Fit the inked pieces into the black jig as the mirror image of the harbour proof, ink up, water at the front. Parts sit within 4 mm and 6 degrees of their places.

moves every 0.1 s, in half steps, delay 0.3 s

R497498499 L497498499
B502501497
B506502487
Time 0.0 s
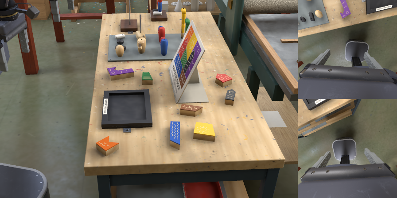C533 R404631503500600500476500403110e343533472 L427625577500600500476500403110e366534613

R500500500 L500500500 B512505475
B518507462
B523509451
B528510441
B531511434
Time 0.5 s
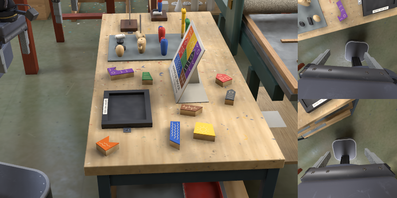C533 R405631499500600500471500404110e343534472 L432625572500600500471500404110e371534612

B535512427
B536513424
B537513422
B537513422
B536513424
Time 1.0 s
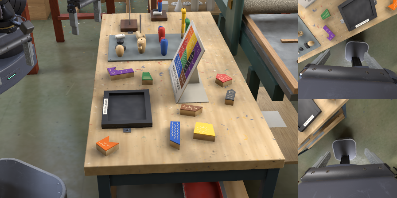C533 R409631481500600500449500414110e343534469 L452625546500600500449500414110e401534600

B533512431
B530511437
B525509447
B520507458
B514506469
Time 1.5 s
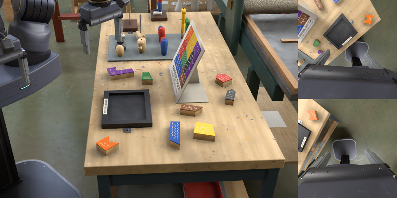C533 R408631460500600500428500431110e341533467 L467626510500600500428500431110e433534576

B508504482
hold
hold
hold
hold
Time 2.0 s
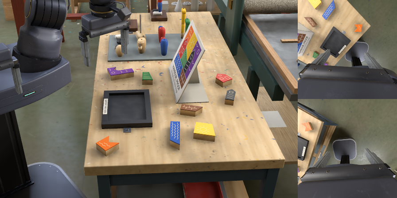C533 R406631451500600500420500440110e339533466 L470626494500600500420500440110e446534561

hold
hold
hold
L515508498500500500460
L535520492500502500460
L565534483500512500460
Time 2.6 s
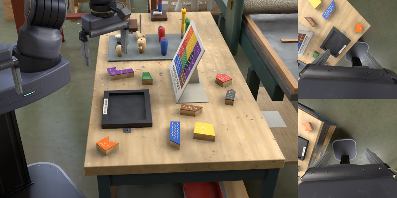C533 R406631451500600500420500440110e340534465 L470626494500600500420500440110e446534561

L588542476499526498460
L607550471499540498467
L611554471500552500500
L612560473500558500500
L608566473499556498500
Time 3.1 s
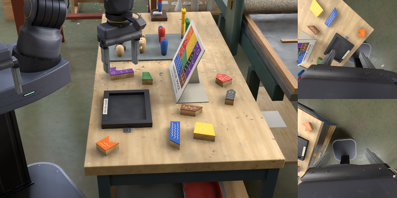C533 R406631451500600500420500440110e340534465 L483632491500600500415500447071e452536552

L593578475499552498500
L573586481499544498500
L546584488499528498500
L525576494499514498500
L507556496
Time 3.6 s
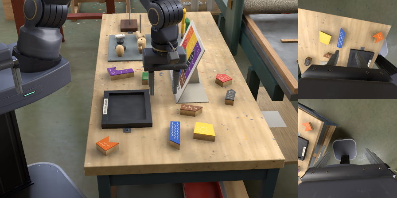C533 R406631451500600500420500440110e340533466 L512650483499600501400499493053e471551537

L502538499
L497518499499500498500
L498504501
hold
hold
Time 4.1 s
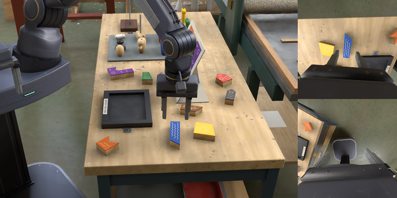C533 R406631451500600500420500440110e339533466 L519667481500600500400500506053e480562530

hold
hold
L496496500
hold
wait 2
L498516501
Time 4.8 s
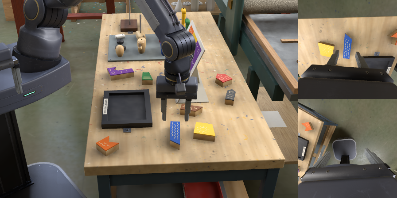C533 R406631451500600500420500440110e340533466 L519668481500600500400500506053e480562530

L499536503500502500500
L499550503
L499550503
L497540502
L498526501
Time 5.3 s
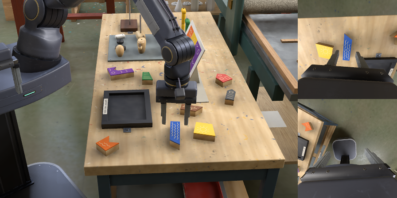C533 R406631451500600500420500440110e340533466 L519673481500600500400500507053e481564529

L497512499
hold
hold
hold
L498498501500500500467
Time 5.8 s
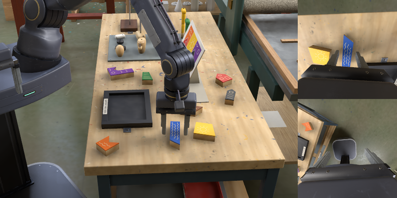C533 R406631451500600500420500440110e339533466 L519681481500600500400500507053e483569527

hold
hold
hold
hold
hold
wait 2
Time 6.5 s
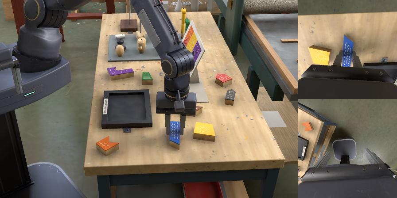C533 R406631451500600500420500440110e340533466 L519681481500600500400500507028e483569527

L498486501
L497466502
L485452507499490498500
L468446517500470500500
L459454525500448500500
L458466526500430500500
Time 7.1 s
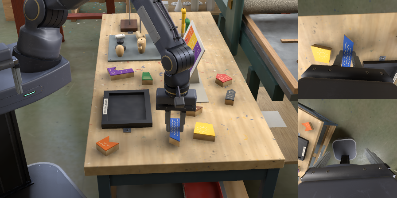C533 R406631451500600500420500440110e340533466 L518677481500600500400500506028e482567528

L458482524500422500500
L462488522501418502500
L466490521501418502500
L466490521500418500500
L465492519500420500500
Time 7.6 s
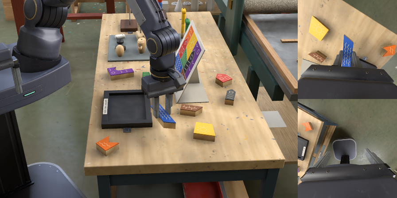C533 R406631451500600500420500440110e340533466 L508668487501600500412500452028e473555531

L465494519500418500500
L465494519500418500500
L466494521500418500500
L466494521500420500500
L465496519500418500500
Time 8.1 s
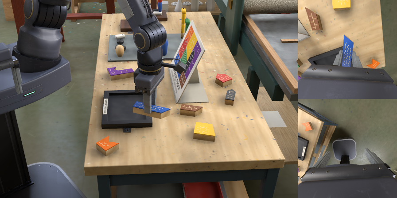C533 R406631451500600500420500440110e340533466 L500667493500600500469500405028e465549529

L465496519500420500500
L466496521500418500500
L466498521500420500500
L465498519500418500500
L465498519500418500500
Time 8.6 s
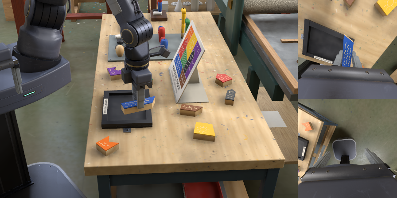C533 R406631451500600500420500440110e340533466 L491666498500600500542500409028e456544527

L464498522500418500500
L463500523500422500500
L458502526500424500500
L451512528500436500500
L450524529500456500500
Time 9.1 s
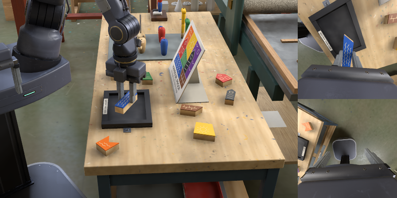C533 R406631451500600500420500440110e340533465 L482666503500600500593500462028e447540524

L461534524500476500500
L480536513500490500500
L493526504
L497512502
hold
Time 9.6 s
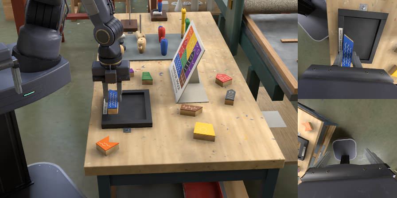C533 R406631451500600500420500440110e340533465 L471672510500600500600500504028e442540521

L498498501
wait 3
L501498502
hold
hold
L498500501
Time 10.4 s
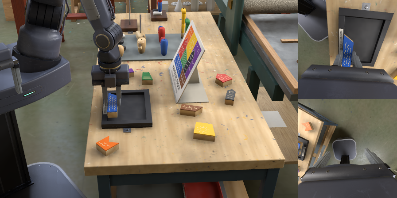C533 R406631451500600500420500440110e340533465 L471674510500600500600500505028e445542519

hold
hold
L498504501
L498508501
L499512503
L499514503
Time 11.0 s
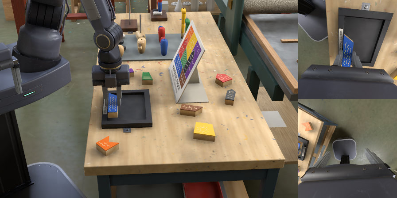C533 R406631451500600500420500440110e340533465 L471674510500600500600500504028e446542519

L498514501
L497512499
L496508498
L496504498
hold
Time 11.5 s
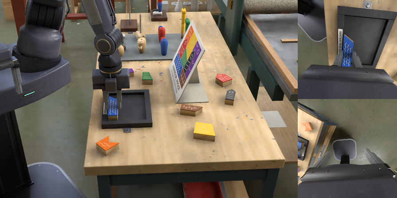C533 R406631451500600500420500440110e340533465 L471678510500600500600500504028e449544517

L498500501
hold
hold
L498500501500500500525
hold
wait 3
